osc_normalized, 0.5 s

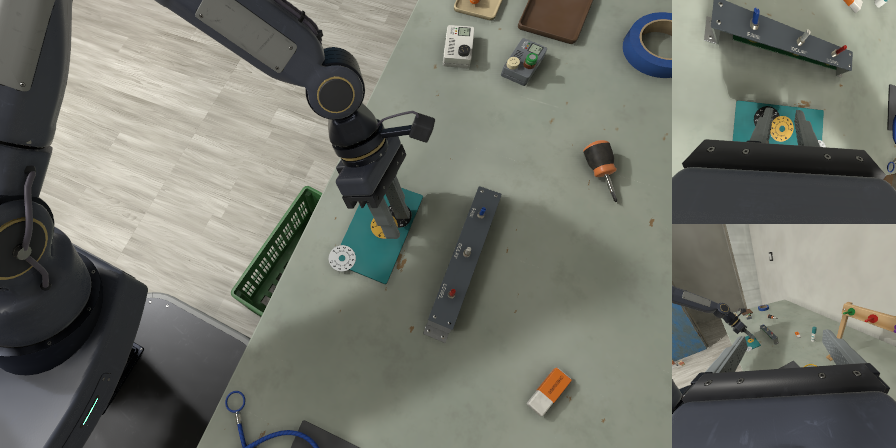R 383 -38 337, 48 86 -15, 88 -48 3, 110. L 418 476 28, 50 -26 -83, 5 -94 33, 31. Camera 516 232 677, -25 29 -93, 88 46 -9

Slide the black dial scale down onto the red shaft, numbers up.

[-0.002, -0.004, 0.001, 0.000, 0.000, 0.000, -1.00, -0.163, 0.056, 0.005, -0.009, -0.012, -0.002, 0.42]
